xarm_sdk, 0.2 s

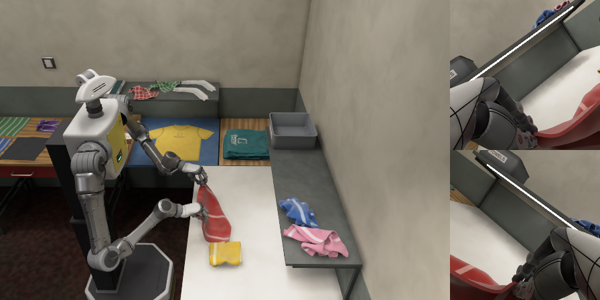R 507 -100 154, 43 13 -89, 86 24 45, 0, tips 17 41 135, 26 54 136, 7 57 136, -11 52 132. L 486 165 139, 46 -11 -88, -86 19 -47, 0, tips 17 -41 135, 25 -53 136, 7 -60 136, -11 -51 131. Base. Camera 629 -1286 1485, -1 80 -61, 100 1 0
right.set_servo_cartesian([506.9, -100.3, 153.7, 153.1, -0.2, 106.0])
right.set_gripper_position(0)
right.move_thumb(16.9, 41.2, 135.2)
right.move_index(25.9, 53.8, 135.6)
right.move_middle(7.1, 56.5, 136.1)
right.move_ring(-11.1, 51.5, 131.5)
left.set_servo_cartesian([485.7, 165.4, 139.1, -151.9, -0.4, -102.9])
left.set_gripper_position(0)
left.move_thumb(16.9, -40.8, 134.9)
left.move_index(25.1, -53.5, 135.5)
left.move_middle(6.9, -59.7, 135.8)
left.move_ring(-11.4, -51.2, 131.3)
base.move(0.0, 0.0, 0.0)

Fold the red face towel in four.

right.set_servo_cartesian([524.3, -106.0, 172.2, 155.4, 0.1, 105.0])
right.move_thumb(21.8, 76.8, 118.3)
right.move_index(19.5, 33.8, 125.8)
right.move_middle(5.9, 44.8, 130.2)
right.move_ring(-11.1, 52.0, 131.4)
left.set_servo_cartesian([506.9, 164.0, 162.9, -154.5, 0.0, -101.9])
left.move_thumb(20.9, -75.8, 117.9)
left.move_index(19.6, -33.5, 125.5)
left.move_middle(6.0, -48.4, 130.3)
left.move_ring(-11.4, -51.4, 131.5)
base.move(0.2, -0.1, 0.0)
